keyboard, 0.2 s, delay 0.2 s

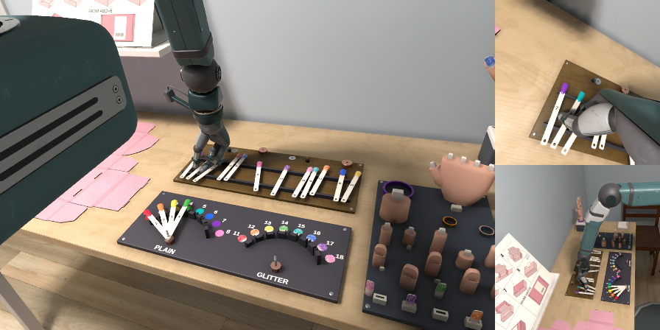R -143 454 658, -39 83 -40, 54 56 63, 0, tips 46 47 118, 20 45 120, 5 40 64. Base. Camera 1273, -5 56 83, 100 9 0

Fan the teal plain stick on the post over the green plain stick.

> f1
